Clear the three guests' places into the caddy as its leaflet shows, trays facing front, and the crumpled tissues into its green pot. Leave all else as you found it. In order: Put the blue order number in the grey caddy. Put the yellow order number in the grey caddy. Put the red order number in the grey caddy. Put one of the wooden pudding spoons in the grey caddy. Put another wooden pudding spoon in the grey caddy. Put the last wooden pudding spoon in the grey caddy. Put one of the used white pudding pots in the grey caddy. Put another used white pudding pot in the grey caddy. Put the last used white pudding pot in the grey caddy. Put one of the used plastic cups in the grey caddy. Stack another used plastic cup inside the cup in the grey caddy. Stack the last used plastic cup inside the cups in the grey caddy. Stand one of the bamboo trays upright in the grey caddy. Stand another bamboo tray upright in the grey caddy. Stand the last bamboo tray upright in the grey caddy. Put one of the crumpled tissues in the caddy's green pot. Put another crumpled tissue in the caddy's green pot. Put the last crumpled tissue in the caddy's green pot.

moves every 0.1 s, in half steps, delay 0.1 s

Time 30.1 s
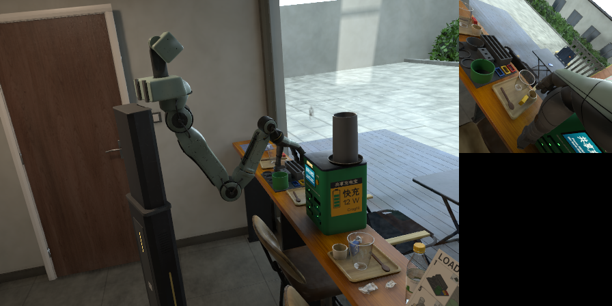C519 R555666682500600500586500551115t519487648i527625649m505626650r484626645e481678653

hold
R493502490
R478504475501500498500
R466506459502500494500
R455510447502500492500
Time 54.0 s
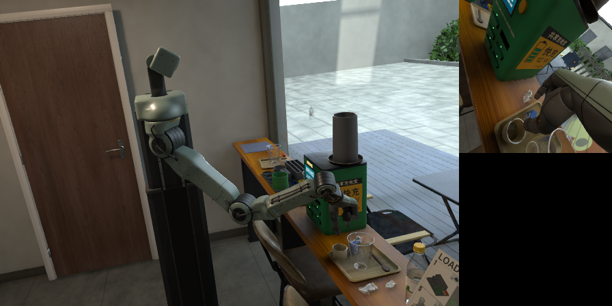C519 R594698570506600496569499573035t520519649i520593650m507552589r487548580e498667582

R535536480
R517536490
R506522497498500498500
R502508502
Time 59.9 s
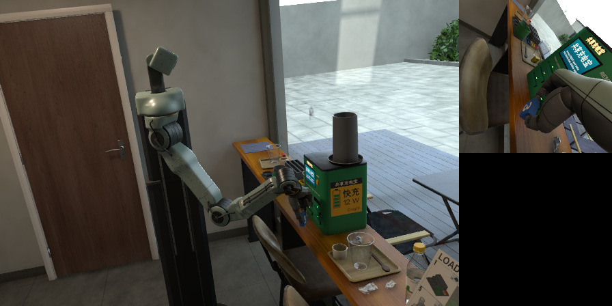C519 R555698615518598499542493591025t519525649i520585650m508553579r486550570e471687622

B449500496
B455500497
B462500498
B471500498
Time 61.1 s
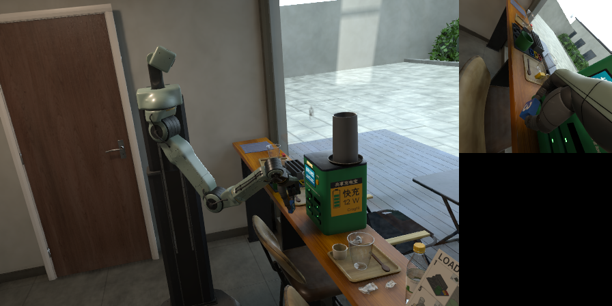C519 R549698641518598499543493590025t519525649i520585650m508553579r486550570e466687646

Rt502505499i500495499m500500501r500500501
hold
hold
R504498522500496500500
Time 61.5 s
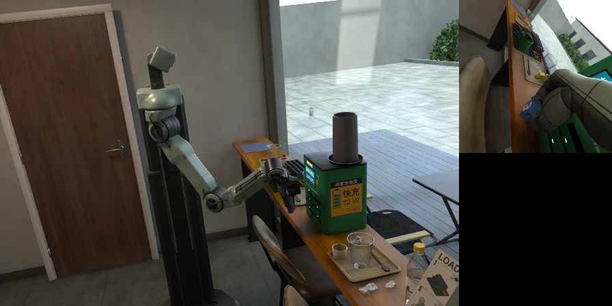C519 R549698641518598499543493590026t521524649i520585650m508553580r486550571e466687646

R509496547500490500500
R512496565498488502500t499506499
R516494578498486502500
R519492594498482502500
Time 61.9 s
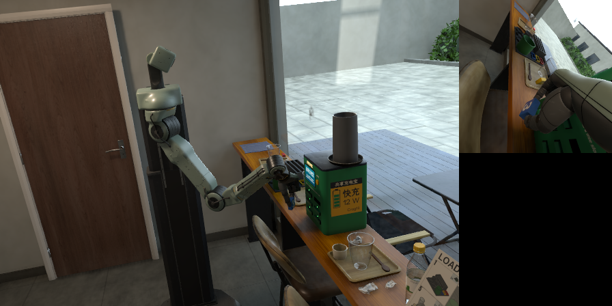C519 R552697652517598499536494593025t520525648i520585650m508553580r486550571e469686652

R521490607498478502500
R525490615498478502500
R526488621498476502500
R528488623500476502500
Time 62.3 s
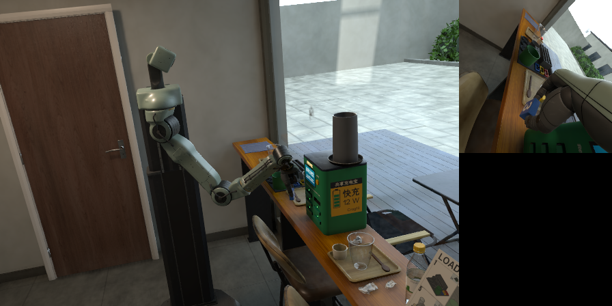C519 R557695677516599499520497598025t520525648i520585650m508553580r486550571e476683662

R528488623500476502500
R528490623500476502500
R530494624500476502500
R528496621498476502500
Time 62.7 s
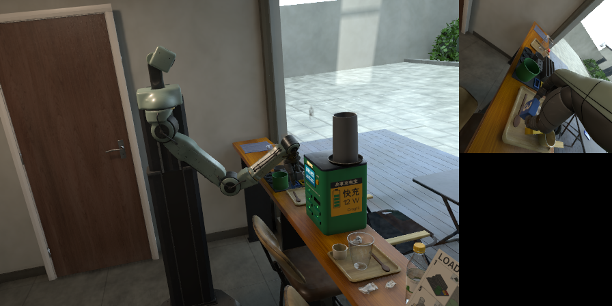C519 R564693708513599501499499600025t520525648i520585650m508553580r486550571e486675675

R528496619498476502500
R527496611500476502500
R524498599500478502500
R521500587502482500500
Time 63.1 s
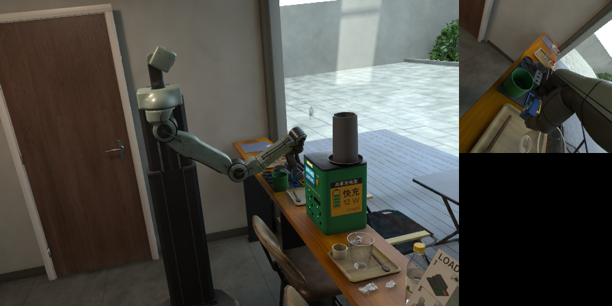C519 R570693733509600501481501598025t520525648i520585650m508553580r486550571e495663689

R518504576502486500500
R514518558500488500500
R512532539500492498500
R506538519502496498500
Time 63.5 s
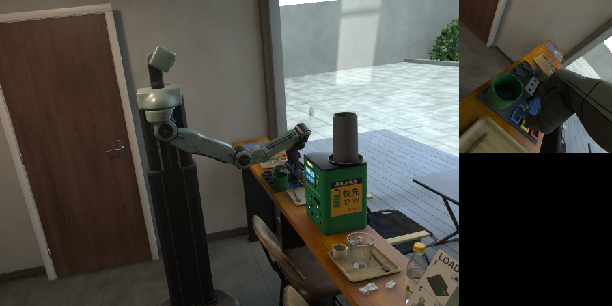C519 R573697747508600501471501596025t520525648i520585650m508553580r486550571e500653696

R504532502
R502518496
hold
hold
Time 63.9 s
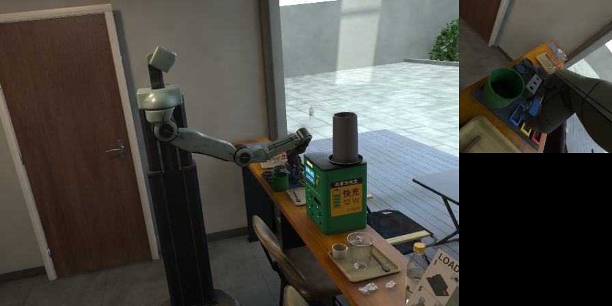C519 R573701747509600502471500596025t520525648i520585650m508553580r486550571e500653696

R498500500
hold
hold
R498502498503502494500
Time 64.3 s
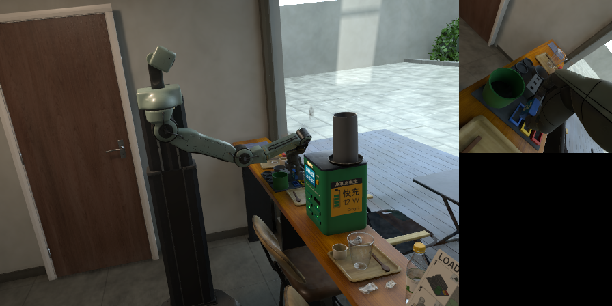C519 R573701747509600502471500596025t520525648i520585650m508553580r486550571e499654696

R496508498507502491500
R492512495509502489500
R491510493509502487500
R491512493509502487500
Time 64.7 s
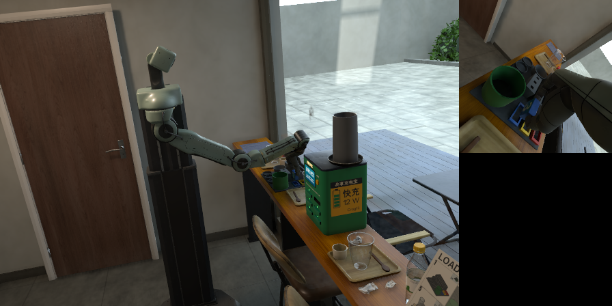C519 R572703747516598507472497596025t520525648i520585650m508553580r486550571e494664694

R494512495509504487500
R494510497509502489500
R494510497507502491500
R496512498505502492500
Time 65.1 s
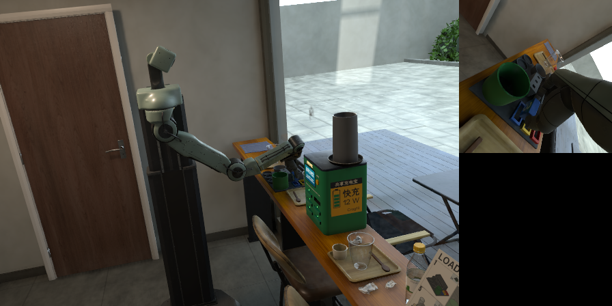C519 R571705746527595514474493596025t520525648i520585650m508553580r486550571e488672691

R496514498
R500512500
R500512500
R498508500
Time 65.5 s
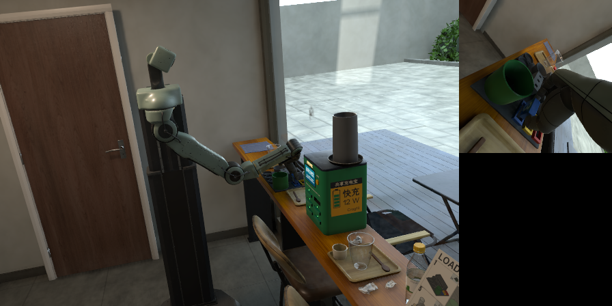C519 R571708746528595515474493596025t520525648i520585650m508553580r486550571e486673690

R498504498
R496500496
R495500493
R498500496498500504500
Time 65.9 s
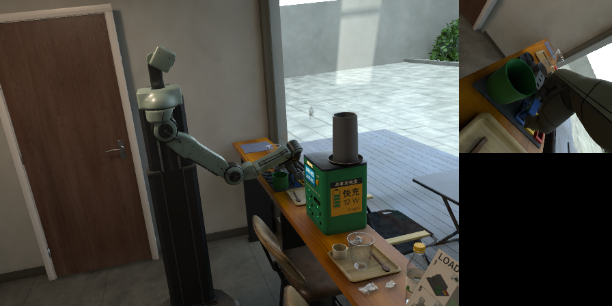C519 R571709745528595515474493596025t520525648i520585650m508553580r486550571e485674690

R504502502493500509500
R509504507488500515500
R513508509486500519500
R513510511486500519500
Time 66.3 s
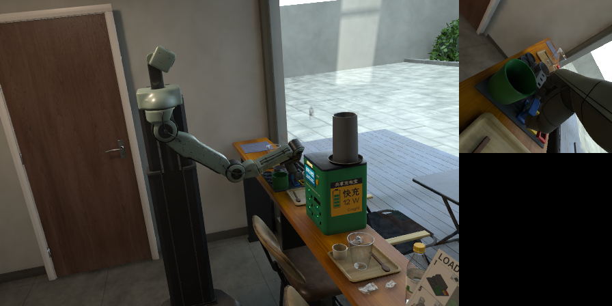C519 R572710746520598509475496597025t519525648i520585650m508553580r486550571e492666693

R511510509486500519500
R506506505491500511500
hold
hold
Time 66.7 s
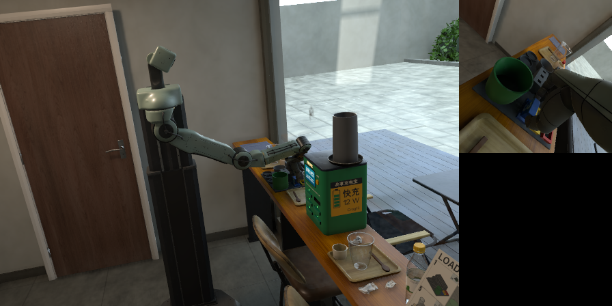C519 R573712747509600501475502597025t519525648i520585650m508553580r486550571e498657696

hold
Rt500504500i501496500
Rt500502500i500498500
Rt500499500i500500499
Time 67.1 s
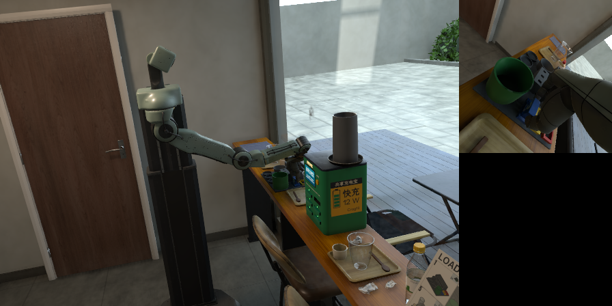C519 R573712747509600501475502597026t519524649i520585650m508553580r486550571e498657696

Ri500501500
Rt500499500i500501500
Rt500499500i500501500
Rt500497500i500502500
hold
Rt500499500i500503500m500499503r500499503
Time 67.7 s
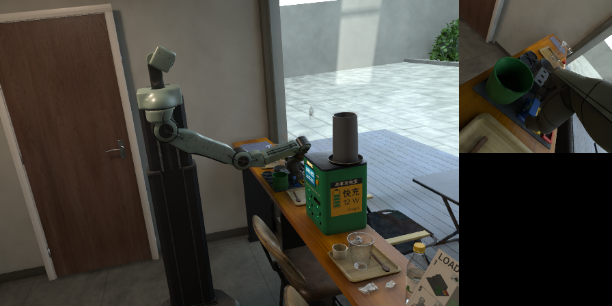C519 R573712747509600501475502597031t519521649i520588650m508553580r486550571e498657696

Rm500499506r500499505
Ri500502500m500500507r500499506
Rm500500506r500499505
hold
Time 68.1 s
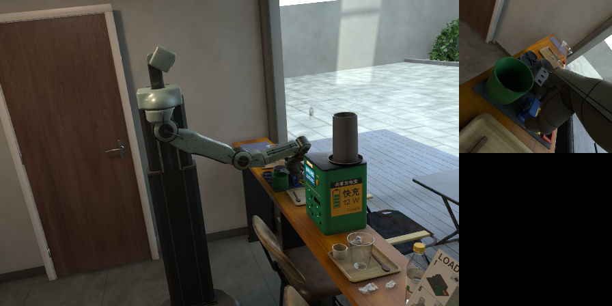C519 R573712747509600501475502597031t519521649i520591650m508552588r486548578e498657696

Rr500500502
hold
R500496500m500500501
R500478500
R500456500500502500500t500501500i500499500
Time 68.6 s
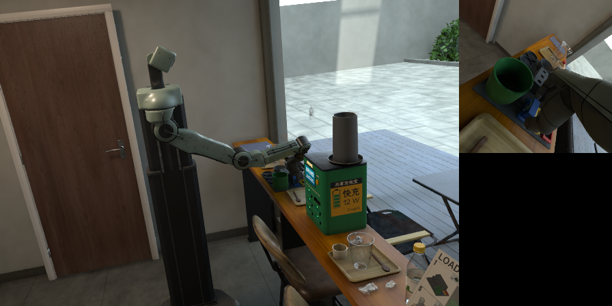C519 R573710747509600501475502597031t519521649i520591650m508552589r486549580e498657696

R500446498496510504500t500505500i500496500
R501446494491518507500t500508500i500493500
R503450488487526511500t500505500i500496500
R504460484485532513500t500504500i500496500
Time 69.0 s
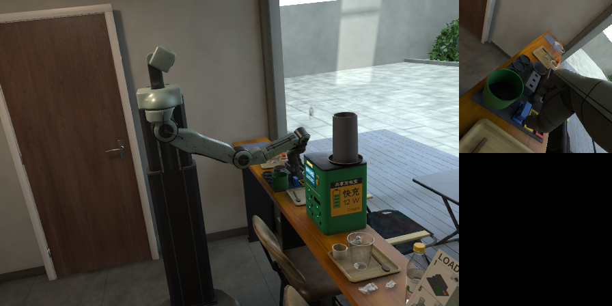C519 R573698745504600494487507599022t519527649i520585650m508552590r486549580e499655697

R504466484483536512500t500503500i500496500
R504468484483538512500t500504500
R504470482485538511500t500501500i500499500
R506472480485540509500t501505499i501495499m500500498r500500498
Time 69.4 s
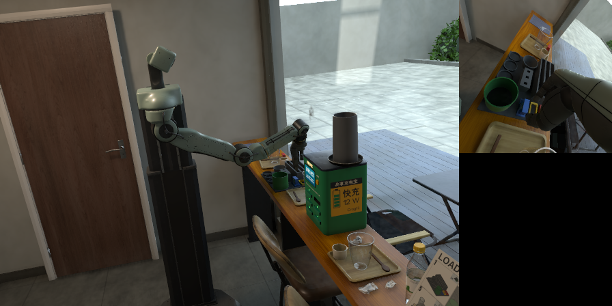C519 R574691741491598483515519597017t519531649i520582650m508552590r486549580e500653698

R506474480485542509500t500501500i500499500m499500500r500499500
R504476480487542507500t500502500i500498500r500499500
R504478478487540507500t500499501i500502501m500500501r500500501
R504480476487540505500t500501500i500499500
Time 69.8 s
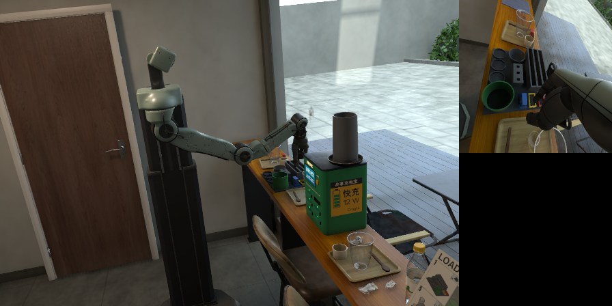C519 R574685736477595477547531583015t520532649i521581650m508552589r486548579e500652698

R504480476490542503500t500499500i499500500
R503484474490542503500i500499500
R503486472490542501500
R503490472492544499500
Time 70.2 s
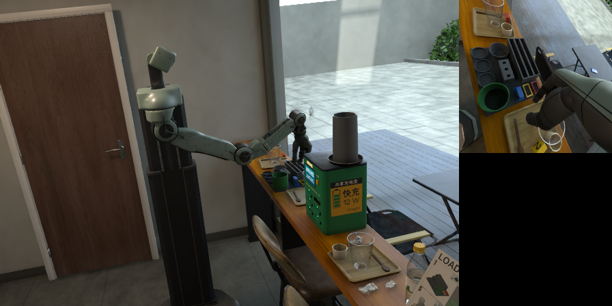C519 R575682730469593480571537560016t520532649i521581650m508552589r486548580e500653698

R503492470492544499500
R503494466492542497500
R503496466492542495500
R501500466494542495500
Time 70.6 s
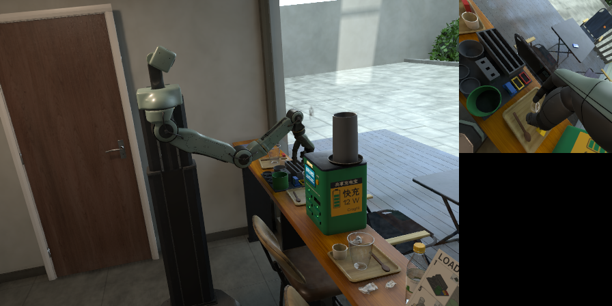C519 R575681723465593486586537535016t519532649i521581650m508552589r486548580e498656696

R501500466494542495500
R501498466495542493500
R501500466497542492500
R499500466499542492500
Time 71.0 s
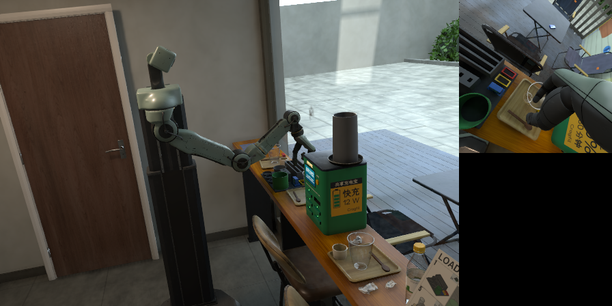C519 R576681715468595496595532500016t519532649i521581650m508552589r486548580e495661695

R500502464499542490500
R500504464497542488500
R499508468497542488500
R499510470499542488500
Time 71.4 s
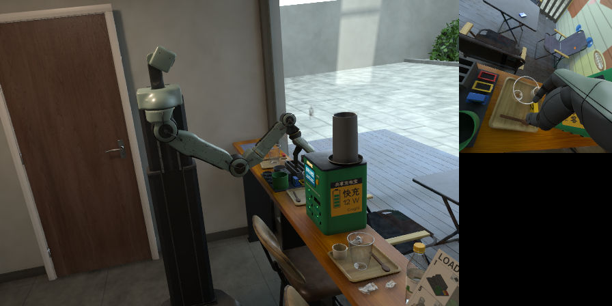C519 R576682709476597504593525472016t519532649i521581650m508552589r486548580e492666693

R497514472501540486500
R497514472501540486500
R499518474502540484500
R499520474502540482500
